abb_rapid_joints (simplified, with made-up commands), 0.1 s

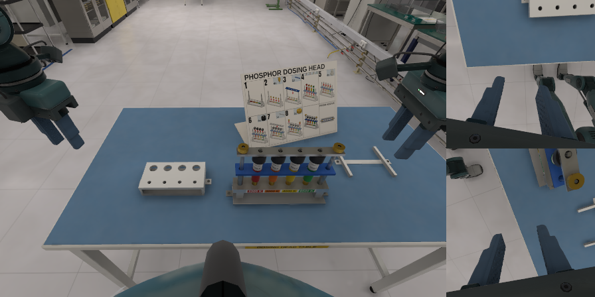R joints 94 70 -77 112 98 -104 139, 400 -329 339, 0 1 -100, 99 -10 0, 40. L joints 105 66 -93 110 100 -98 -151, 418 309 333, 1 -2 -100, -27 -96 1, 40. Torso joints 480. Base. Head 0 45. Camera 111 0 611, 71 0 -70, 0 -100 0
T_ROB_R: MoveAbsJ [94.1,69.9,-77.4,111.6,97.8,-104.4,138.8], v10, fine, tool0;
T_ROB_R: g_MoveTo 40.4;
T_ROB_L: MoveAbsJ [105.5,66.0,-92.6,109.6,100.1,-97.6,-151.3], v10, fine, tool0;
T_ROB_L: g_MoveTo 39.9;
Set_torso [479.9];
Set_base [0.0,0.0,0.0];
Set_head [-0.1,44.6];

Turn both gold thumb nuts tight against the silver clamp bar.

T_ROB_R: MoveAbsJ [94.1,69.9,-77.4,111.6,97.7,-104.4,138.8], v10, fine, tool0;
T_ROB_L: MoveAbsJ [106.0,69.3,-92.1,109.4,99.5,-99.5,-152.7], v200, fine, tool0;
Set_base [0.0,0.1,0.0];
